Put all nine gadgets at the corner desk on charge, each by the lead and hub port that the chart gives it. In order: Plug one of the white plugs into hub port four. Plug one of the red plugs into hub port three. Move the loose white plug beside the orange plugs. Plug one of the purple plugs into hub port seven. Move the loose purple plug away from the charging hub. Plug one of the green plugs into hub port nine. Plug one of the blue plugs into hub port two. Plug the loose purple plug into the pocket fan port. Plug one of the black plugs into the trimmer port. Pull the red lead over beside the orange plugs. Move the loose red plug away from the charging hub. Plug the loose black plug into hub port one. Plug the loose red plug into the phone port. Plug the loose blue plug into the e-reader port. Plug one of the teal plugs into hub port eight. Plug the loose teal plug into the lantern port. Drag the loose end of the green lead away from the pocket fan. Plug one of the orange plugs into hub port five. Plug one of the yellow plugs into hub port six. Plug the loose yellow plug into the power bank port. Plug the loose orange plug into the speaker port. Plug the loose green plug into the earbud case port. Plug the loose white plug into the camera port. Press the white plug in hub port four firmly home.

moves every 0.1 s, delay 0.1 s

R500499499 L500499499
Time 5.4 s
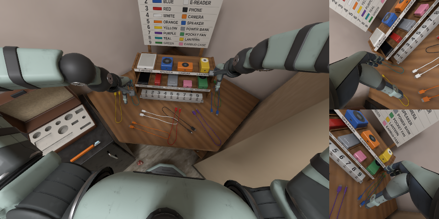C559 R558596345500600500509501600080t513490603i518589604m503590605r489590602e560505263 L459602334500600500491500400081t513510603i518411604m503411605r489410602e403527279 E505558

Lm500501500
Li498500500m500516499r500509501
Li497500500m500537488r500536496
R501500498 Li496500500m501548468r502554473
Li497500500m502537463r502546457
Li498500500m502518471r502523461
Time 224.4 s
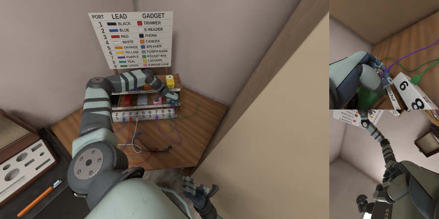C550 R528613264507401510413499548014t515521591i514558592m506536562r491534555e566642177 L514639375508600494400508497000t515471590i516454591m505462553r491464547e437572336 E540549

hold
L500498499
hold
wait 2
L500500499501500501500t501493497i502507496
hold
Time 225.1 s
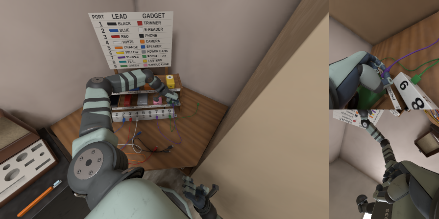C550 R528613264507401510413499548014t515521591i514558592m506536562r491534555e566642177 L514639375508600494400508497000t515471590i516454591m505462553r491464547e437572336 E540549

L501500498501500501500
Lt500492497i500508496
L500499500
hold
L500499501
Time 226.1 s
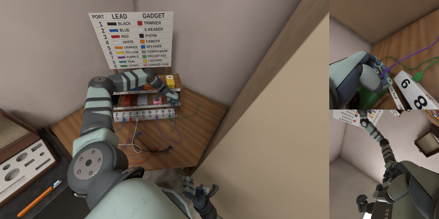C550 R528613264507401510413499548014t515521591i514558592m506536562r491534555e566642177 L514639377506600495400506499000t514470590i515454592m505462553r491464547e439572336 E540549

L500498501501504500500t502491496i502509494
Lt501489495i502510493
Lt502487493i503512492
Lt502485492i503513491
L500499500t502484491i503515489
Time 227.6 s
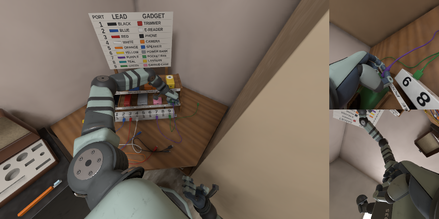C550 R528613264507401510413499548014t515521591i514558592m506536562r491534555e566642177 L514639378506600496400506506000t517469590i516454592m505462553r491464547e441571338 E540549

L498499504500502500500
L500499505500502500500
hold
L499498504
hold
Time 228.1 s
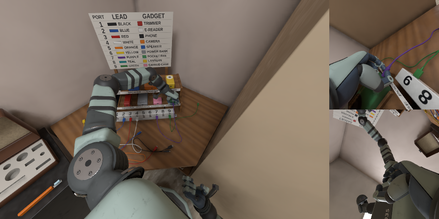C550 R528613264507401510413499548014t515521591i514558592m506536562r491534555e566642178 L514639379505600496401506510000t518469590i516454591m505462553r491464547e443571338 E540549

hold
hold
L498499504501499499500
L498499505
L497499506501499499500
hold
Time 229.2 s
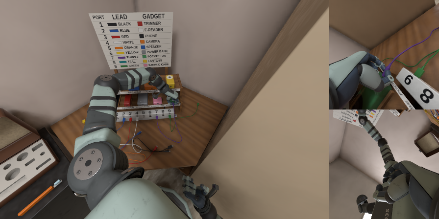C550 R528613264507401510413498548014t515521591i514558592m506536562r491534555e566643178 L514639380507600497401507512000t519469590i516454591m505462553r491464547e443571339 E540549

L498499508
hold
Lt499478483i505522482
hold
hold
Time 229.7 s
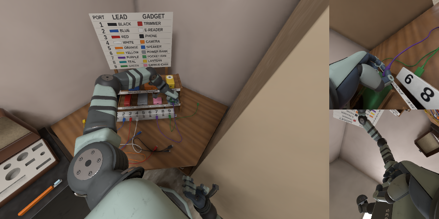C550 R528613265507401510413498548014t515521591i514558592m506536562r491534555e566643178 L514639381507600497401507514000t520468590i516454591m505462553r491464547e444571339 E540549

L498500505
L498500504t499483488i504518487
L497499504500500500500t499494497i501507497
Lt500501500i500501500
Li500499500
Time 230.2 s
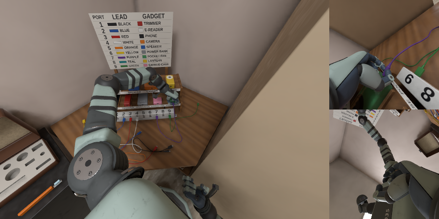C550 R528613264507401510413499548014t515521591i514558592m506536562r491534555e566643178 L514639380507600497401507514000t520468590i516454592m505462553r491464547e444571339 E540549

Lt499501500
Li500499500
L498501500t498504500i500498500
Lt496508500i500493499m500501502r500501502
Lt493510501i499492499m500501505r500502505
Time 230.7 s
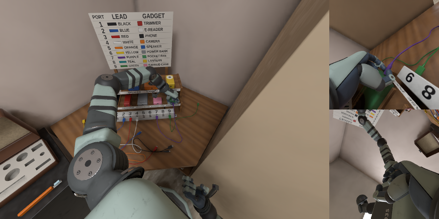C550 R528613264507401510413499548014t515521591i514558592m506536562r491534555e566642177 L513639381507600497401507514000t522470590i515451592m505462552r491464547e444571338 E540549

Lt492510501i499495500m500501509r500502506
Lt491508500m500500509r500501505
Lt491505499m500500505r500500504
Lt492502499i500501500m500499506
Lt493501499m500499506
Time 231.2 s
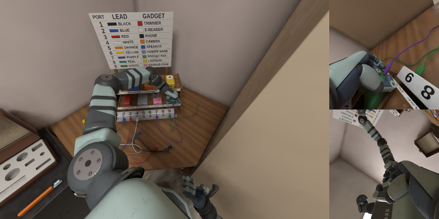C550 R528613264507401510413499548014t515521591i514558592m506536562r491534555e566642177 L514639380507600497401507514013t516479590i514445592m505464560r492466554e444571339 E540549

L499501500501499500500t493500499m500499506r500500501
L499502494508496502500
L500503487514492504500t494499499
L500501484516491504500t497499499
L500498484513492503500t503497500m500500498
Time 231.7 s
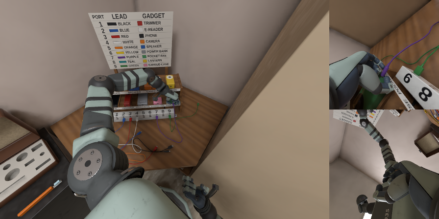C550 R528614264507401510413499548014t515521591i514558592m506536562r491534555e566642177 L513640378504600508400503508013t510479589i514445592m505463566r491466555e438571336 E540549

L500498489508496501500t505497501m500500497
L501499495t505498501
Lt503499502m500500498
Lt501500501
Li500502500
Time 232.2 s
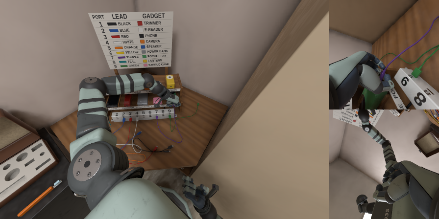C550 R528613264507401510412499548014t515521591i514558592m506536562r491534555e566642177 L513640375501598521400500501010t514476590i514445592m505463563r491466555e432571334 E540549

L499498498t500497500i500503500
Lt500497499i500503499m500500499
L499498499501500501500t500499500i500501500
Lt500497500i500504500
Li500505500
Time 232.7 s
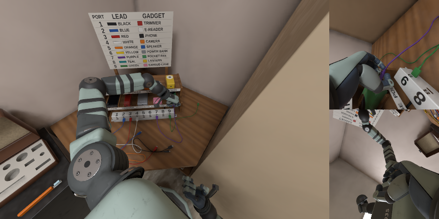C550 R528613264507401510413499548014t515521591i514558592m506536562r491534555e566642177 L513639375500598521400500501006t514474590i515448591m505463562r491466555e432571334 E540549

Lt500497500
Lt500497500i501505500
Lt500497500i500505500
Lt500497500i501505500
Lt500496500i500500499
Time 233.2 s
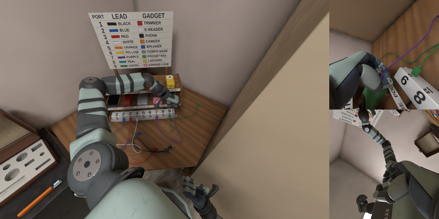C550 R528613264507401510413499548014t515521591i514558592m506536562r491534555e566642177 L513639375500598521400499501000t514470591i516454592m506463562r491466555e432571334 E540549

Lt501497498i501505497
Lt501492495i502510494m500500498r500500498
Lt502488492i503514491m500500497
Li503513492r500500497
L500498501m500500497
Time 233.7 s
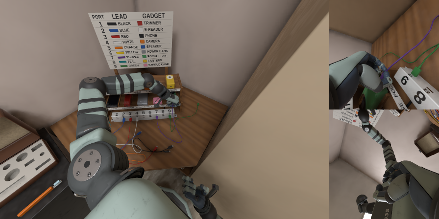C550 R528613264507401510413499548014t515521591i514558592m506536562r491534555e566642177 L513639375500598521400499501000t515469590i516456592m506463560r491466554e432571334 E540549

L499498503r500500498
L499497507m500500497r500500498
L498498510r500500498
L498499513
L498501516m500500498r500500498
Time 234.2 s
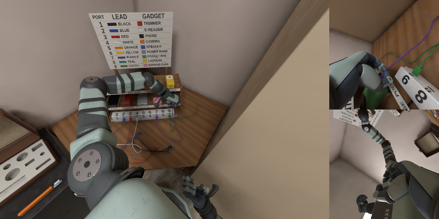C550 R528613264507401510412499548014t515521591i514558592m506536562r491534555e566642178 L513639376500598520400499502000t516468589i516456591m506463556r492466551e433571335 E540549

L498501517
L497501518
Lm500500498r500499498
hold
hold
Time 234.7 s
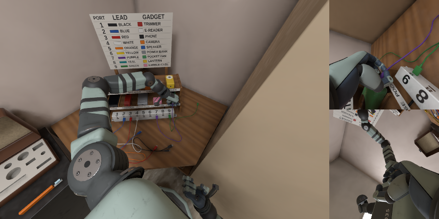C549 R528613265507401509413498548014t515521591i514558592m506536562r491534555e566643180 L513640378499598520400499503000t517468589i516456591m506463554r492466549e434571337 E540549

L497501518
Lm500499499r500499499
L497501519
L497501520
hold
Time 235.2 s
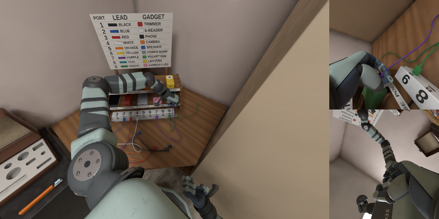C549 R528613265507401509413498548014t515521591i514558592m506536562r491534555e566643180 L513640379499598520400499503000t517468589i516457590m506462552r491464547e434571338 E540549

L496500520
hold
hold
hold
L497503512498497500500
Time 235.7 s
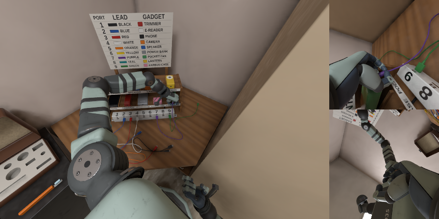C550 R528613265507401509413498548014t515521591i514558592m506536562r491534555e566643179 L513639380500597523400499503000t517469590i516457591m506462552r491464546e435571337 E540549

hold
hold
hold
hold
hold
hold
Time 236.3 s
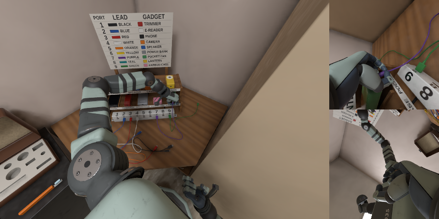C550 R528613265507401509413498548014t515521591i514558592m506536562r491534555e566643179 L513639380500597523400500503000t516469590i516456592m506462552r491464546e435571337 E540549

hold
hold
hold
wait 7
L497503507
L497503502t500487493
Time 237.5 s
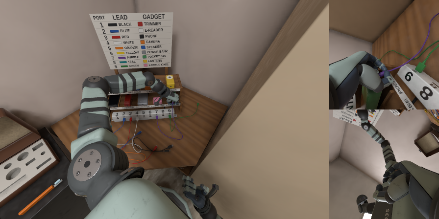C550 R528613265507401509413498548014t515521591i514558592m506536562r491534555e566643179 L513639380500597523400499503000t516469590i516456592m506462552r491464546e435571337 E540549

L498503502t499492496i501506495m500501503r500500503
Lt499501499i500495498m500501505r500501503
L498500503t498508500i498488500m500501508r501503506
Lt498510501i498487501m500501505r501502508
Lt498510501i498488501m500500502r501501508
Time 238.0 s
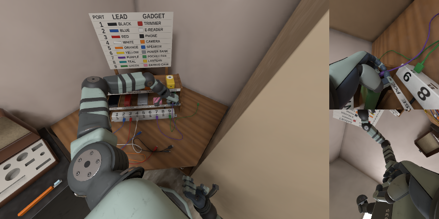C550 R528613264507401510413499548014t515521591i514558592m506536562r491534555e566643178 L513640379500598522400499502000t516470590i516452590m506463557r491466549e434571335 E540549

Lt499504500i499495500m499501503r500499506
Lt500501500i500499500m499500503r500498505
Li500502500r500499504
Lm500499503r500498504
L500499503i500501500
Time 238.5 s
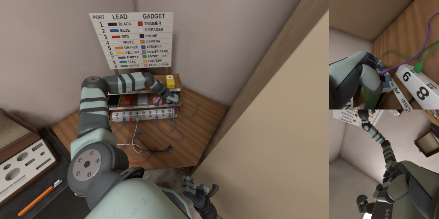C550 R528613264507401510413499548014t515521591i514558592m506536562r491534555e566643178 L513640379500598522400499502013t514479591i514442592m505464562r491467555e434571335 E540549

L500498500
L501497495
L501497491m500500499
L501498488
L500498491r500501498
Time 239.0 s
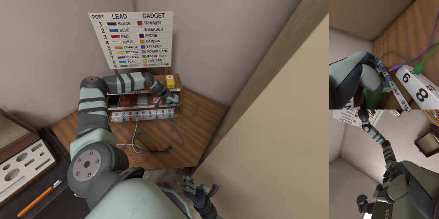C550 R528613264507401510413499548014t515521591i514558592m506536562r491534555e566642177 L513639376500598521400500501013t514478591i514443592m505463564r491465558e433571334 E540549

hold
Lr500501497
hold
Lr500500499
L500499498t500499500i500501500
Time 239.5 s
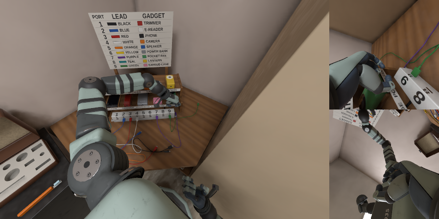C550 R528613264507401510412499548014t515521591i514558592m506536562r491534555e566642177 L513639374500598521400499501013t514478591i514443592m505463563r492466555e432571334 E540549

L501496489500499500500
L503493476499498500500t501495498i501504498m500500499r500500499e492504497
L506496462498497500500t500498500i500502500m500500499r500500501e491504496
L508505452497497500500t500497499i500503499r500500499
L511516449497496499500t500502501i500499501m500500501r500500501
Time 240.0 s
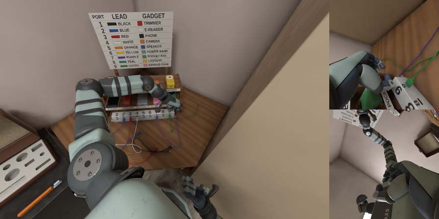C550 R528614264507401510412499548014t515521591i514558592m506536562r491534555e566642177 L515638363499598519400500497009t515475590i515446591m505463562r492466555e429572332 E540549

L512526449497496499500t500501500i500501500m500500501
L511530456497497500500t501496498i501505498m500500499r500500499
L509531466498497500500t500499500i500501500m500500501r501500500
L506526477i500499500m500500501r501500500
L503520485499499499500m500500501r500500501
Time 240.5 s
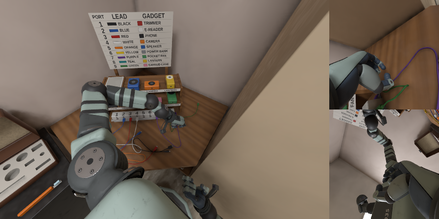C550 R528613264507401510413499548014t515521591i514558592m506536562r491534555e566642177 L520653341499599514400500491006t515474590i515448591m505464562r492466555e432575334 E540549

L501511492
L500504497
L500500499
hold
L500500499
L502506496
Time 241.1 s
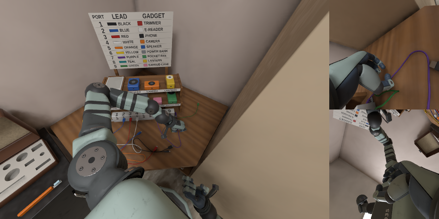C550 R528613264507401510413499548014t515521591i514558592m506536562r491534555e566642177 L521657339499599514400500491008t515475590i515446591m505464563r492466556e433578335 E540549

L504515493500500501500
L504520493
L503519496
L501514499
L500510499
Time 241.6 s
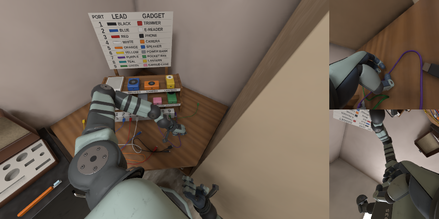C550 R528613264507401510413499548014t515521591i514558592m506536562r491534555e566642177 L522665337498599514400499491008t515475590i515446591m505464563r492466556e437581336 E540549

L499505499e501506499
hold
L500500499
Lt500499500
Lt500496500i500503501
Lt500495500i500504501
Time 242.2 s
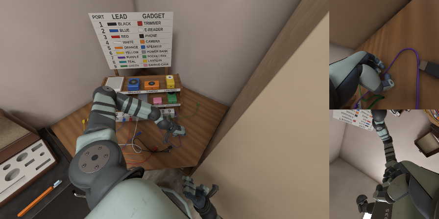C550 R528614264507401510412499548014t515521591i514558592m506536562r491534555e566642177 L522668337498599514400500491008t514475590i515446591m505464563r492466556e438583336 E540549

Lt500496500i500504501
Li500505500
L499500499i501505500
Lt500498500i501505500
Lt500497500i501505500
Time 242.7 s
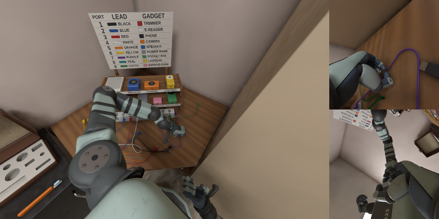C550 R528614264507401510413499548014t515521591i514558592m506536562r491534555e566642177 L522668337498599514400500491000t515470590i515452592m505464563r492466556e438583336 E540549

Lt500497500i500505500
Lt500496500i500504500
Lt500496500i500504499
Lt500496500i501504499
Lt500499499i500501499
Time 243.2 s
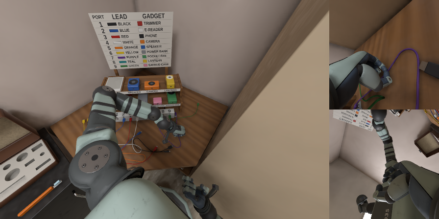C550 R528614264507401510413499548014t515521591i514558592m506536562r491534555e566642177 L522667337498599514400500491000t515467591i516456592m505464563r492466556e438583336 E540549

Lt500495497i501505497m500500499r500500499
Lt501491494i502509494m500500497r500500497
Lt501489493i502511493
Lt501489494m500500497
L498488502m500500497r500500498
L497471505r500500498
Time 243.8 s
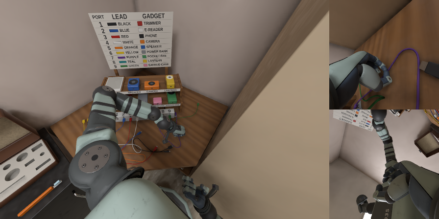C550 R528614264507401510413499548014t515521591i514558592m506536562r491534555e566642177 L522667337498599514400499491000t515467591i516457592m505464559r492466553e438583336 E540549

L500456512498501499500m500500497r500500498
L504450517494501500500t501491495i501509495r500500498
L513451516492499500500t500494497i500506497m500500497r500500498
L522455509491497500500t500495497r500500498e517485506
L530468493493495500500r500499498
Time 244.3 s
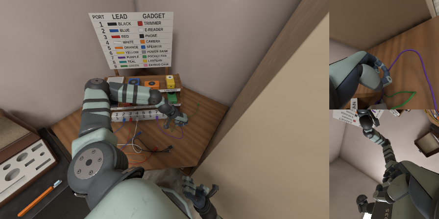C550 R528614264507401510412499548014t515521591i514558592m506536562r491534555e566642177 L525645344499600505400500490000t515467591i516457592m505463555r492466550e435573335 E540549

L532484478497495500500m500499499
L524495478500497500500m500499499
L511498488r500499499
hold
hold
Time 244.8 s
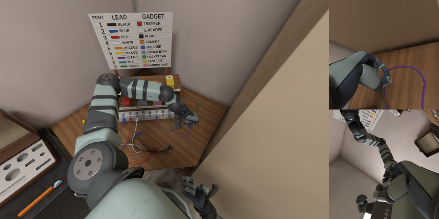C550 R528614264507401510413499548014t515521591i514558592m506536562r491534555e566642177 L536639337499600500401499485000t515468591i516457592m505462554r492465548e446570339 E540549

hold
hold
hold
L505502487500502500500
L508507475500503500500
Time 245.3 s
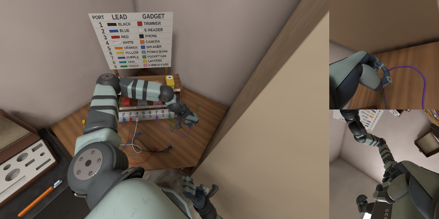C550 R528614264507401510413499548014t515521591i514558592m506536562r491534555e566642177 L536639337500600500401500485000t515468591i516457592m505462554r492464548e446570339 E540549

L504519468500504500500
L497531467501505500500
L489537470504508500500
L484539474507511500500
L483539478509511499500e493525498
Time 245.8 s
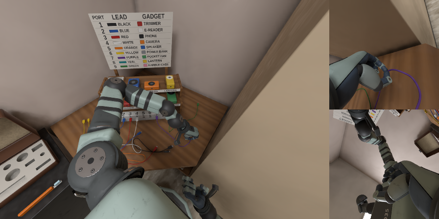C550 R528614264507401510413499548014t515521591i514558592m506536562r491534555e566642177 L535653322499600504400499496000t515468591i516457592m505462554r492464548e450575340 E540549

L486536481509511499500e494526497
L491527488
L496517494502503500500
L499507497
L499502498
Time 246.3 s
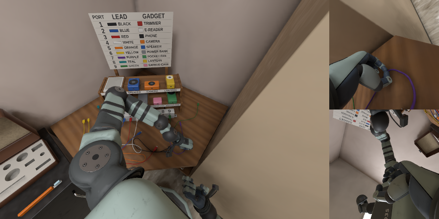C550 R528614264507401510413499548014t515521591i514558592m506536562r491534555e566642177 L530667316501599514400499509000t515468591i516457592m505462554r492464548e448585338 E540549

hold
hold
hold
L504498495
L507496491
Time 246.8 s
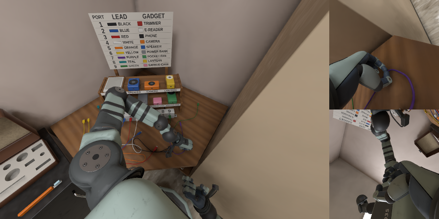C550 R528614264507401510413499548014t515521591i514558592m506536562r491534555e566642177 L530668315501599514400499509000t515468591i516457592m505462554r492464548e448586338 E540549

L509497488
L508499488
L505500492t500498498i500501498m500500502r500500502
Lt500505499i499492499m500502504r500501504
Lt500510499i499487499m500501505r500501504
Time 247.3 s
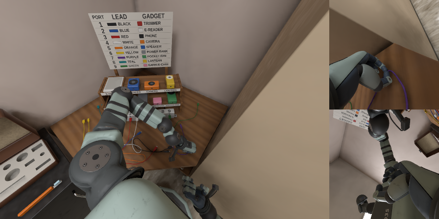C550 R528614264507401510413499548014t515521591i514558592m506536562r491534555e566642177 L534667311501599514400499509000t515468591i516457592m505463554r492464548e454586339 E540549

Lt500511501i499487500r500501505
Li499492500m500500502r500501504
Lt500503500m500500504r500501504
hold
Lr500500501
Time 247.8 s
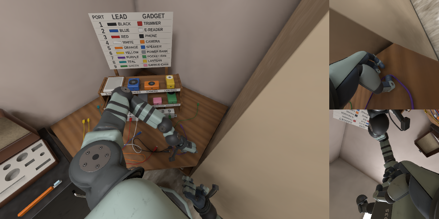C550 R528614264507401510413499548014t515521591i514558592m506536562r491534555e566642177 L534667311501599514400499509012t515478591i514443591m505464560r492466555e454586339 E540549

hold
L500499499
L500494499
L500486499
L499477499
